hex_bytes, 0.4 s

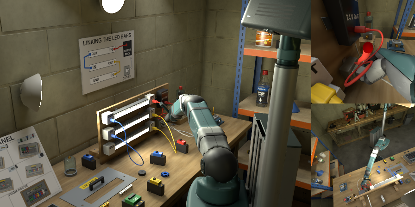R 52 747 1764, -57 73 38, 58 3 82, 11, tips 12 29 124, 15 65 125, 6 45 63. Base. Camera 822, 0 33 94, 100 0 0

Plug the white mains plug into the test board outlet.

7F98097EC800800800FFF7F77E98107F9813814800800800801800803
